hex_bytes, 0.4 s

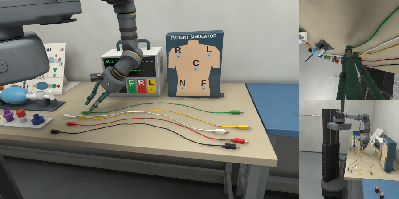R -293 390 810, -71 70 11, 69 71 -10, 26. Base. Camera 432, -4 43 90, 100 8 0

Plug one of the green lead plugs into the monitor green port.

7D87DC903800800800CCD800800800
